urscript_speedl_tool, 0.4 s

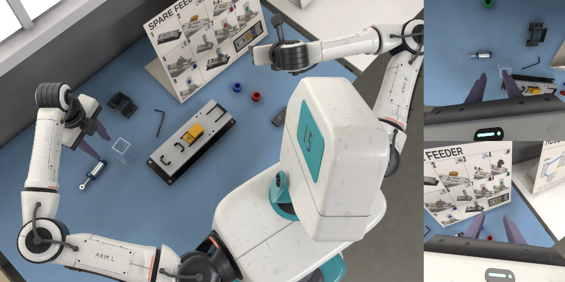R 188 978 701, -14 76 63, 98 0 21, 54. L -263 1035 409, 17 98 -4, 44 -4 90, 47. Base. Camera 1197, 4 92 38, 100 -4 0

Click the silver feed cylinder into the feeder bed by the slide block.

speedl(in_tool([0.000, 0.000, 0.000, 0.00, 0.00, 0.00]), a=5) # right
rq_move(148) # right
speedl(in_tool([0.016, -0.013, 0.035, 0.19, 0.11, -0.69]), a=5) # left
rq_move(162) # left
set_base([0.000, 0.000, 0.000])
